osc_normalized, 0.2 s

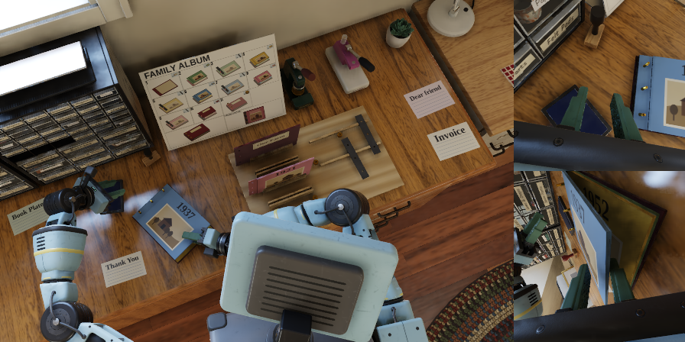R 476 210 50, 40 80 -45, -25 -38 -89, 26. L 666 403 86, 34 -50 -79, -83 -56 0, 32. Base. Camera 178 62 1435, 32 -7 -95, -21 -98 0

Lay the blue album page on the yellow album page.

[-0.020, -0.017, -0.016, -0.147, 0.028, -0.001, 0.53, 0.000, 0.000, 0.000, 0.000, 0.000, 0.000, 0.42, 0.000, 0.000, 0.000]
